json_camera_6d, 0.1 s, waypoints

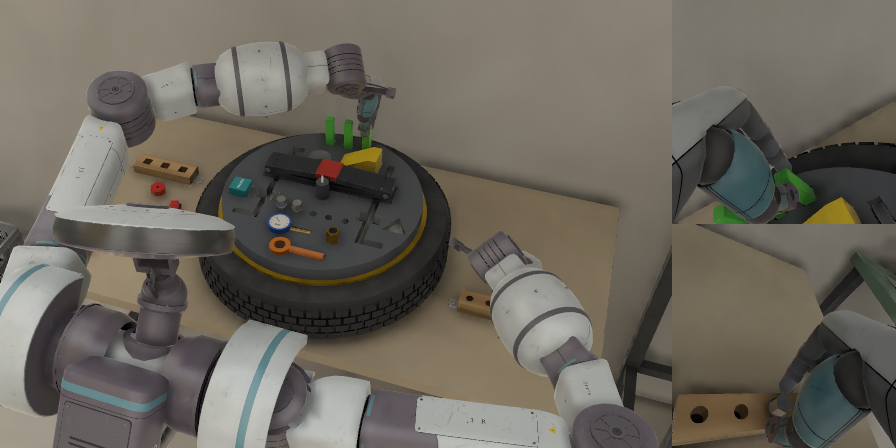R 368 160 1703, 0 72 70, 75 -46 47, 17, tips 22 32 153, 23 84 155, 9 54 93. L 72 -225 1848, 0 71 70, -29 67 -68, 3, tips 21 -41 153, 24 -74 155, 9 -56 78. Base. Camera 1359, 0 -72 -70
{"right": {"position": [0.368, 0.160, 1.703], "rotation": [-0.657, -0.528, 0.539, 0.754, -0.455, 0.473], "gripper": 0.017, "thumb": [0.022, 0.032, 0.153], "index": [0.023, 0.084, 0.155], "middle": [0.009, 0.054, 0.093]}, "left": {"position": [0.072, -0.225, 1.848], "rotation": [0.956, 0.204, -0.211, -0.294, 0.670, -0.682], "gripper": 0.003, "thumb": [0.021, -0.041, 0.153], "index": [0.024, -0.074, 0.155], "middle": [0.009, -0.056, 0.078]}, "base": [0.000, 0.000, 0.000]}

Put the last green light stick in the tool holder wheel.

{"right": {"position": [0.368, 0.160, 1.703], "rotation": [-0.663, -0.523, 0.536, 0.749, -0.466, 0.472], "gripper": 0.017, "thumb": [0.022, 0.032, 0.153], "index": [0.023, 0.084, 0.155], "middle": [0.009, 0.053, 0.092]}, "left": {"position": [0.072, -0.225, 1.848], "rotation": [0.952, 0.213, -0.220, -0.307, 0.668, -0.679], "gripper": 0.007, "thumb": [0.021, -0.037, 0.153], "index": [0.023, -0.078, 0.155], "middle": [0.009, -0.056, 0.078]}, "base": [0.000, -0.001, 0.001]}
